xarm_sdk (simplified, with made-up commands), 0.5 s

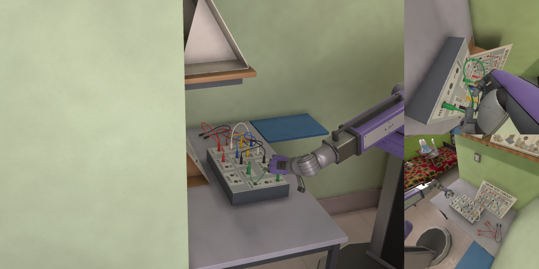R 535 -245 942, -61 -51 -60, 64 -77 0, 9, tips 18 28 104, 18 67 105, 6 36 86, -9 31 79, -18 32 70. Base. Camera 1702 817 1928, -53 -71 -47, -80 60 0
arm.set_servo_cartesian([534.7, -245.4, 942.2, -179.9, 53.1, 40.0])
arm.set_gripper_position(83)
arm.move_thumb(17.6, 27.5, 104.2)
arm.move_index(17.5, 67.4, 105.3)
arm.move_middle(6.3, 35.9, 86.4)
arm.move_ring(-8.6, 31.3, 78.5)
arm.move_little(-17.7, 32.0, 70.0)
base.move(0.0, 0.0, 0.0)

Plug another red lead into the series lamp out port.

arm.set_servo_cartesian([537.5, -277.6, 1058.7, -179.8, 52.8, 40.3])
arm.set_gripper_position(82)
arm.move_thumb(17.6, 26.8, 104.4)
arm.move_index(17.4, 67.1, 105.3)
arm.move_middle(6.4, 35.9, 86.3)
arm.move_ring(-8.6, 31.1, 77.9)
arm.move_little(-17.5, 32.2, 71.1)
base.move(0.0, 0.2, 0.0)
